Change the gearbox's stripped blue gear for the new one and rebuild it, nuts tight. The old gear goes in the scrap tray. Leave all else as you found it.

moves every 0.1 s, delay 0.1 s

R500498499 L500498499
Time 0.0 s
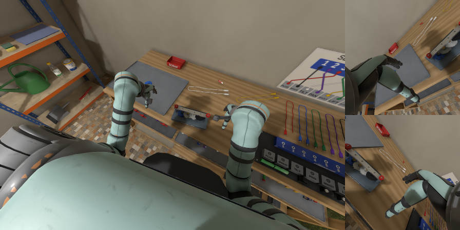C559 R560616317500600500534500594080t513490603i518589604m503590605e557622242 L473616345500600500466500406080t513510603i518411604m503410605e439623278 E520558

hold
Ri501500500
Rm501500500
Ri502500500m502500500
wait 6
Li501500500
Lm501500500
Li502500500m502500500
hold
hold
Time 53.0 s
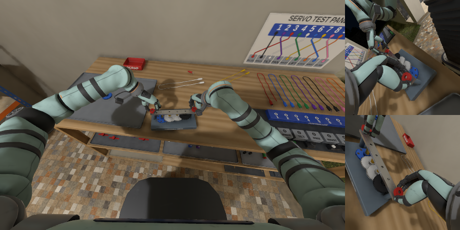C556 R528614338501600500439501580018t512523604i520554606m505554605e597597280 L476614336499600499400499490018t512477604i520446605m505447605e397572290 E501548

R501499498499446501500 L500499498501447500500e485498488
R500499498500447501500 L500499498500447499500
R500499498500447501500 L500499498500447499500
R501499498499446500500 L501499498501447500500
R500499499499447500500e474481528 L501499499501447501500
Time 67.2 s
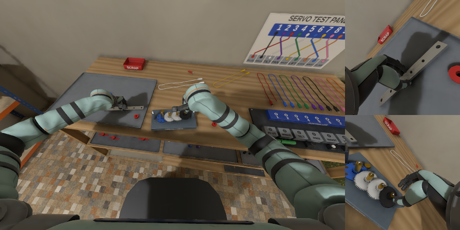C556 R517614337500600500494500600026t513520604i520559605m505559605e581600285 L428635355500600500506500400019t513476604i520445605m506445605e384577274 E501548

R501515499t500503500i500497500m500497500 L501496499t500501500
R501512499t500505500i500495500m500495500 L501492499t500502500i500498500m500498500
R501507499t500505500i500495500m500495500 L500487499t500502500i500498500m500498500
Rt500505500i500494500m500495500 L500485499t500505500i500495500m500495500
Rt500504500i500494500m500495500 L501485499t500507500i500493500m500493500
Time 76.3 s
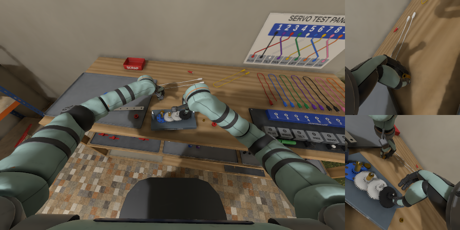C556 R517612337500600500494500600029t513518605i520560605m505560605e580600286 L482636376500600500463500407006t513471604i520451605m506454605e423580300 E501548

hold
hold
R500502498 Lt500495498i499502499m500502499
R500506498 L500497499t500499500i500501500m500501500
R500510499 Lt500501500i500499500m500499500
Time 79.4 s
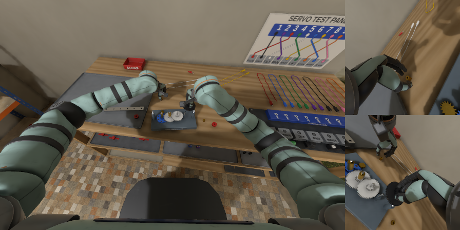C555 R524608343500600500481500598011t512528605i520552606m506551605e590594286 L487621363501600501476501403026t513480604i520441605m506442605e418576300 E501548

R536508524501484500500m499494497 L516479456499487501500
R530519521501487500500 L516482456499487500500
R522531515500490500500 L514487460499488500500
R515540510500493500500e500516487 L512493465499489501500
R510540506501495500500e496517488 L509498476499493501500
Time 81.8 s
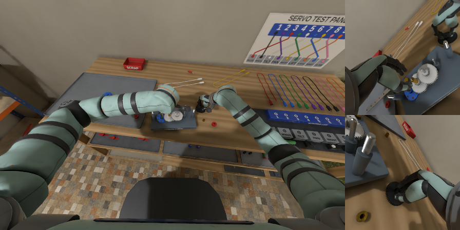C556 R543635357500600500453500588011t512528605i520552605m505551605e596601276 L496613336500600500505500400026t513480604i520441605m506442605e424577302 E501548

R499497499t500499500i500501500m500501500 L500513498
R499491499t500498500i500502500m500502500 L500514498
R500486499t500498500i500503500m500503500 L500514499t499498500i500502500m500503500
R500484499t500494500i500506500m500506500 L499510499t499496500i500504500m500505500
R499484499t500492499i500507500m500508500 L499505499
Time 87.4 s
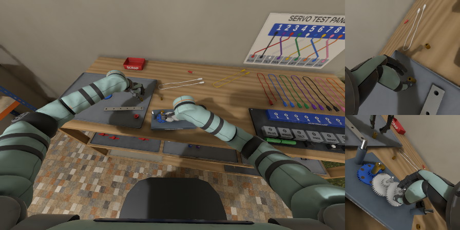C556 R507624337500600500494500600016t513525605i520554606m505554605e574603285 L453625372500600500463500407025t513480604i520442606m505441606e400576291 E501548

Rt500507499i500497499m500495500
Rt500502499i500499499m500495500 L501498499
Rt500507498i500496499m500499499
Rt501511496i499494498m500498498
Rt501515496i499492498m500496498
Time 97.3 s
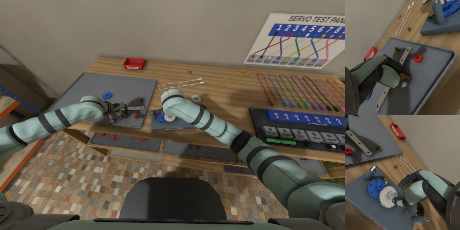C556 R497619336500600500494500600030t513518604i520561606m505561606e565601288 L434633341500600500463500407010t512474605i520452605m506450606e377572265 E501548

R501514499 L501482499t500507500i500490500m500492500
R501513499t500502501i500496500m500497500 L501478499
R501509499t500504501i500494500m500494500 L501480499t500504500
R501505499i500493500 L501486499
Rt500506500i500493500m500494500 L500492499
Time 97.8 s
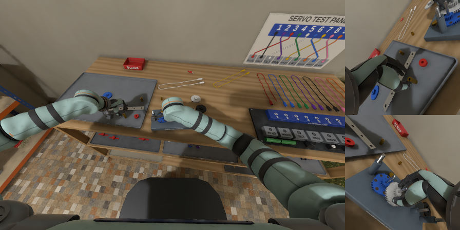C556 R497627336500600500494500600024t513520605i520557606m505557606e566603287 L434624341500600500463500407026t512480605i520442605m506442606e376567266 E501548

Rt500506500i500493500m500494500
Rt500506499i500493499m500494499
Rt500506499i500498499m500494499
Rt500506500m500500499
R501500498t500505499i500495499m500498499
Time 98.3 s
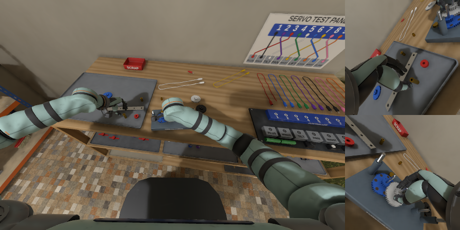C556 R497627337500600500494500600013t513525605i520552606m505551606e566603287 L434623341500600500463500407026t512480605i520441605m506441606e376566266 E501548

Rt500508497i499493498m500497498
Rt501511496i499490497m500493497
hold
Ri498492498m499494498
R501499498m499495498
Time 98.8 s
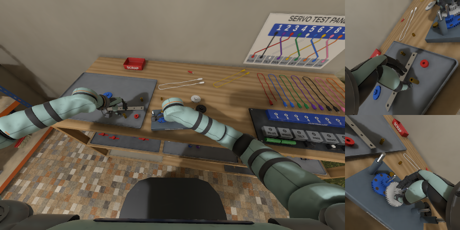C556 R497627337500600500494500600011t513526604i521550605m506550605e566603287 L434623341500600500463500407026t512480605i520441605m506441606e376566266 E501548

R501495498
R501490498
R501481499e497494506
R501474498 L503497498t501502500i500498500m500498500
R501471498 L508495498500498500500
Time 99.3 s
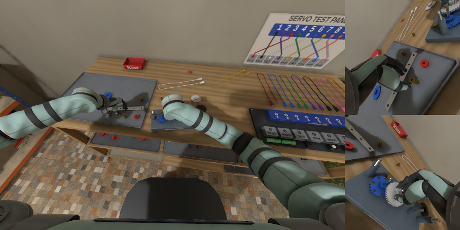C556 R497620336500600500494500600011t513527604i520551606m505550605e565601288 L435623341500600500463500407027t512481605i520441605m506441606e376566266 E501548

R502471501500499500500 L516491497500496500500
R506477509500497500500 L528484496501494501500
R511486518500494500500 L539478495500491501500
R517498531500491500500 L545476496500490500500
R522508541500488500500 L548476496500489500500
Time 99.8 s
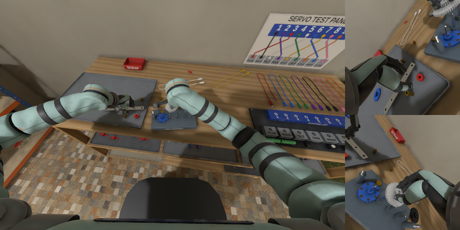C555 R501611345500600500485500599011t513527604i520551606m505550605e568595293 L451614339500600500476500403030t513482605i520439605m506439606e383569276 E501548

R523515544500486500500 L549480494500488500500
R523519543501486501500 L550485494500488500500
R523523541501487501500 L551491494500488500500
R522525540501488501500 L550497493500489500500
R519525536501489501500 L542502494501491500500
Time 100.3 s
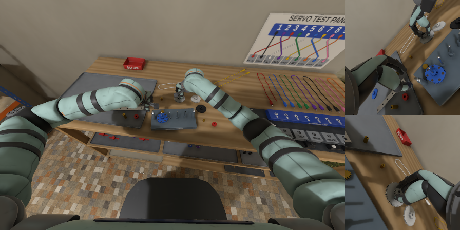C556 R513623369500600499461501592011t513527604i520551606m505550605e574589296 L478608337500600499498499400030t513482605i520439605m506439606e405573295 E501548

R516525529501491500500 L531506496501493500500
R510522517502495500500 L517507497500496500500
R504518506502498500500 L506506498500498500500
R500512500501499500500 L501503498
R500505499i498491497m500496499
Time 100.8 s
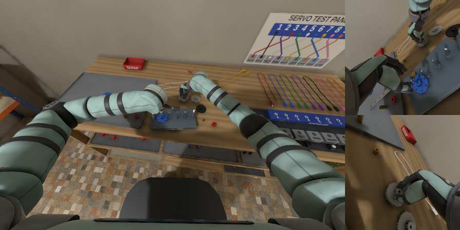C556 R517634378500600500452500588011t513527604i520551606m505550605e571588297 L487612336500600500506500400030t513482605i520439605m506439606e415575299 E501548

R501501499
hold
hold
R500499499
hold
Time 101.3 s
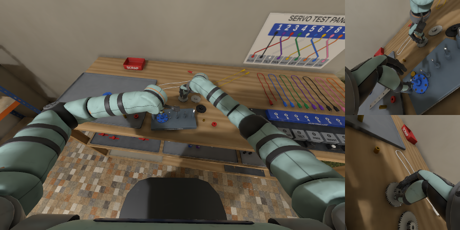C556 R517635378500600500452500588011t513526604i520550606m505550605e571588297 L487612336500600500506500400030t513482605i520439605m506439606e415575299 E501548

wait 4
L499499499
hold
hold
hold
Rt501506499i499496499m500498500 L500502499
R500498499t500501500i500499500m500499500 L500507499
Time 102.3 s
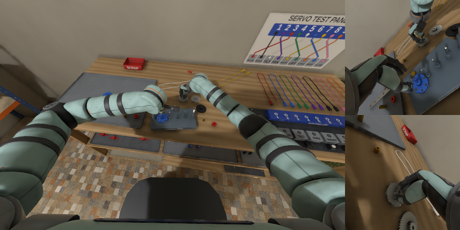C556 R517635378500600500452500588011t513526604i520550606m505550605e571588297 L487612336500600500506500400030t513482605i520439605m506439606e414576299 E501548

Rt500499500i500501500m500501500 L500513499
R500497498t500499500i500502500m500502500 L500518499
R500492498t500498500i500503500m500503500 L500520498
R500486499t500498500i500503500m500503500 L500519498
R500483499t500492499i500509499m500509499 L500517499
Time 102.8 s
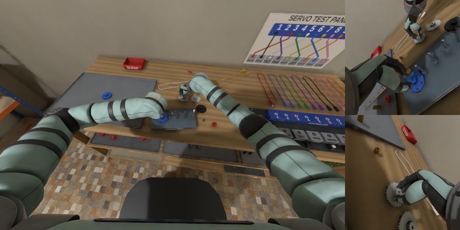C556 R517633378500600500453500588016t512523605i520553606m505552606e571587297 L487622336500600500506500400030t513482605i520439605m506439606e415582296 E501548

R500484498t500494499 L500514499t500496500i500503500m500504499
R500490498t500496500m500506500 L500510498t500494500i500506500m500506499
Ri500502500 L500505499
L500502499t500495500i500506500m500505500
Lt500496500i500506500m500504500
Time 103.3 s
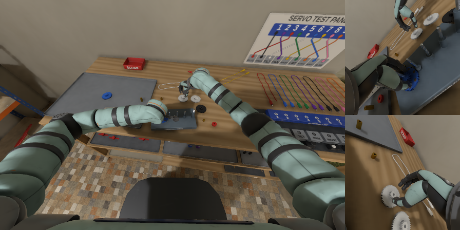C556 R517628378500600500452500588030t512517605i520561605m505560605e572586298 L487628336500600500506500400020t513477605i520445606m506445605e415584295 E501548

R500498499 Lt500496500i500506500m500504500
Lt500495500m499500500
Lt499495500i499500500m500499500
Lt500496499i499503499m500502499
Lt500492497i499506498m500504498
Lt501490496i499508497m500506498
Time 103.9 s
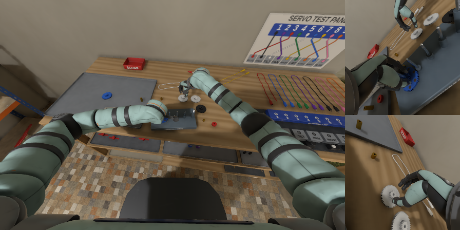C556 R517628378500600500452500588030t512518605i520561605m505560605e572586298 L487628336500600500506500400012t513473605i520449606m505447605e415584295 E501548

hold
Lt501490497m500505499
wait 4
R499498499
hold
hold
hold
R500490498 L500495499
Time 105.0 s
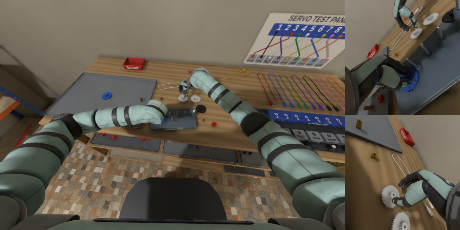C556 R517628378500600500452500588030t512518605i520561605m505560605e572586298 L487628336500600500506500400011t513473604i520450605m506448605e415584295 E501548

R500480498 L500489499
R500467499 L500480499t501491498i499505499
R500456499 L500474498t500493498m500504498
R500449498 L500472498i499504499e500484508
R500446498 L500470499
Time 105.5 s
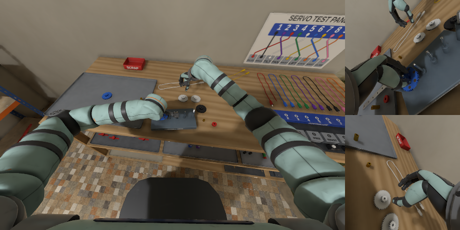C556 R517609378500600500453500588030t512518605i520561605m505560605e574579301 L487618336500600500506500400012t513473604i521449606m506448605e414579297 E501548

R500445499e501471511 L498468500
R500446499 L494467502
R500446499 L483467509500498500500
R500446499 L472469515500497500500
R499446499 L464471519499497500500
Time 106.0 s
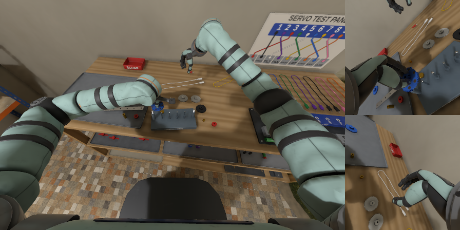C556 R517580378500600500452500588030t512518605i520561605m505560605e574563306 L479601340500600500508500400012t513474604i520450605m506448605e408568299 E501548

R499446499 L460472521500496501500t501491498i499505499
R500448498 L460472522500496501500t502490497
R501452498 L460472522500496500500t502489497i499506498m499505498
R501463499 L459473521500496500500
R501476498 L460473521500496500500
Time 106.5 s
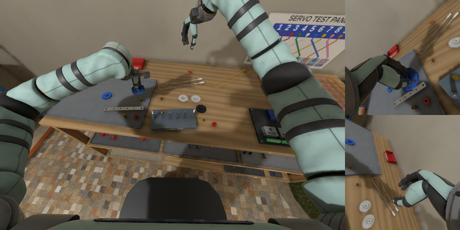C556 R517554378500600500452500588030t512518605i520561605m505560605e570546309 L457587352500600499515499401011t513473604i521450606m505448605e396558293 E501548

R501488498 L460472522501496501500
L460472522501497501500
L460473522500497500500
L460473522501496500500e498492499
L460472521501496501500e500494500
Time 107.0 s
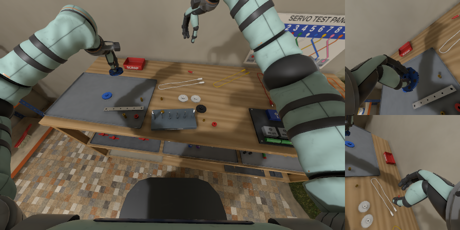C556 R517551378500600500452500588030t512518605i520561605m505560605e569544309 L434572365501600499522499402011t513473604i521450605m505449605e391551289 E501548

L461472521501496501500
L461472521501496501500
L461473521500496501500
L461473521501496501500
L464474520501496501500
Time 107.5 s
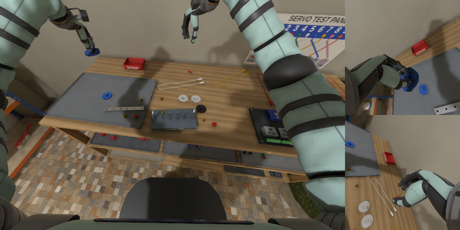C556 R517552378500600500452500588030t512518605i520561605m505560605e570544309 L411558378501600499529499404011t513473604i521450605m505449605e394545292 E501548

L472480515
L483486509501498501500
L492492504
hold
Lt500491498i499505499m500504499
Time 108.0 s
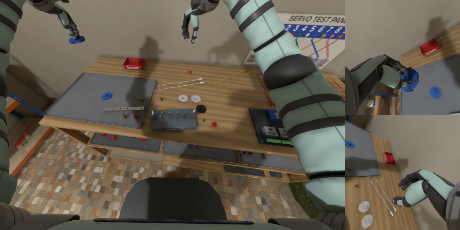C556 R517552378500600500452500588030t512518605i520561605m505560605e570544309 L401552383500600500532499405011t513473604i521450605m505449605e398540295 E501548

Lt500493498i499504499m500503499
hold
hold
L502497498
R502499498 L503497498
hold
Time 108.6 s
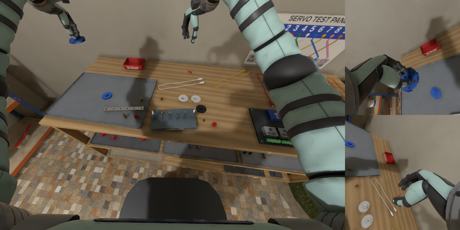C556 R517552378500600500452500588030t512518605i520561605m505560605e570545309 L402552383500600500532500405011t513473604i521450606m505448605e398540295 E501548

hold
hold
R501500499 L501500499
R501505499e499506502 L501505499e503508504
R501511499e500513504 L501511499e501516506
R501517500499500500500e502519506 L501516500e500522507
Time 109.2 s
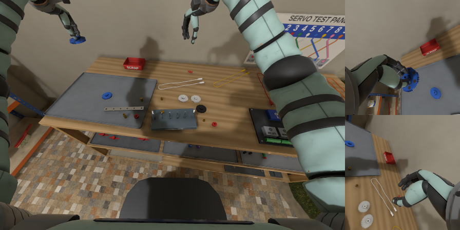C556 R517553377500600500452500588030t512518605i520561605m505560605e570546309 L402553382500600500532500405011t513473604i521450606m505448605e397543295 E501548

R501521501e503523508 L501520500499500500500e498525507
R501525500e505527508 L501524500e497528506
R501524499e505527508 L501524499e496529505
R502521498e505525508 L502522498e496527505
R501519498e504524508 L501520498e497525506
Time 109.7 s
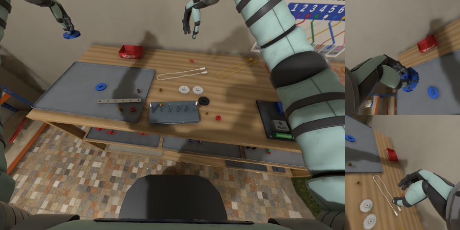C559 R517553371500600499452501588030t512518605i520561605m505560605e574547305 L402553376500600499532499405011t513473604i521450606m505448605e394544289 E501548

R501517498e503522508 L501517498e498524507
R501517499e503521508 L501516499e498522507
R501518499e503521508 L501517499e497522506
R501518499499500500500e504521508 L501517498e497522506
R501518499e504521509 L501517498e497523506
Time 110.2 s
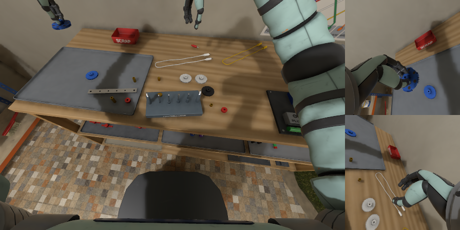C563 R517550363500600499452501588030t512518605i520561605m505560605e577544302 L402550368500600499532499405011t513473604i521450606m505448605e391543284 E501548

R501519498e505523509 L501519499e497524507
R501518498e505522509 L501517499e497523507
R502517499e505521509 L501517498e497523507
R501517498e505521509 L501517498e497522507
R501517498e505521509 L501517498e497522506
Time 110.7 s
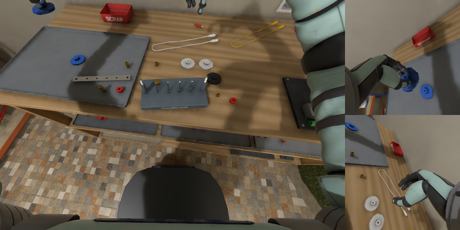C568 R517545354500600499452501588030t512518605i520561605m505560605e580540297 L402545359500600499532499405011t513473604i521450606m505448605e387539276 E501548

R501517498e505520509 L501516498e497521506
R501516498e505518509 L501515498e497520506
R501514498e506517509 L501514497e497520506
R501512497501500501500e505515509 L501512497t502492498e497520506
R501508497e504512508 L501507497e498517507
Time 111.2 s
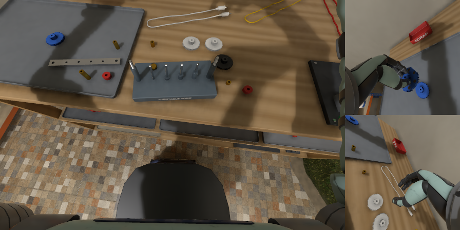C573 R517537344500600499452501588030t512518605i520561605m505560605e584531292 L402537348500600499532499405011t513473604i521450606m505448605e384532268 E501548

R501501496e503503504 L501500496501500500500
R501497496e502498500 L501496496
R501495496501500500500
R501499498
hold
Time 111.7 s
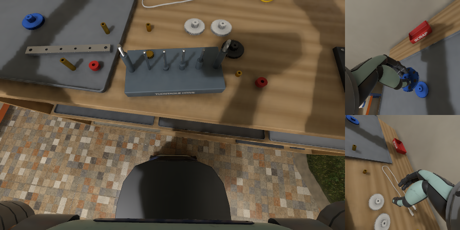C575 R517531339500600501452499588030t512518605i520561605m505560605e586524289 L402531344500600500532500405011t514473604i521450606m505448605e383527265 E501548

hold
B500502499
B501510492
B502522481
B503534470
